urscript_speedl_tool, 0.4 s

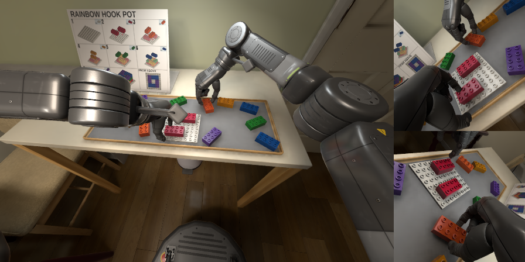R 30 352 417, 0 100 0, -96 0 -27, 16, tips 15 24 124, 15 67 125, 7 44 74, -10 41 66, -21 39 59. L -99 316 247, 0 100 0, -20 0 -98, 27, tips 15 -19 124, 16 -78 126, 7 -44 74, -10 -40 66, -21 -39 60. Base. Head 6 39. Camera 1203, -2 79 61, 100 3 0

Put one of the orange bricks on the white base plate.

speedl(in_tool([0.020, 0.023, -0.052, 0.00, 0.00, 0.07]), a=5) # right
rq_move(254) # right
set_thumb([0.000, 0.020, -0.006]) # right
set_index([0.001, -0.019, -0.004]) # right
set_middle([0.000, -0.001, -0.012]) # right
set_ring([0.000, 0.000, -0.009]) # right
set_little([0.003, 0.000, -0.011]) # right
speedl(in_tool([-0.088, -0.016, -0.015, 0.02, -0.01, 1.06]), a=5) # left
rq_move(189) # left
set_thumb([0.000, 0.000, 0.000]) # left
set_index([0.000, 0.000, 0.000]) # left
set_middle([0.000, 0.000, 0.000]) # left
set_ring([0.000, 0.000, 0.000]) # left
set_little([0.000, 0.000, 0.000]) # left
set_base([0.000, 0.000, 0.000])
set_head([0.00, 0.00])
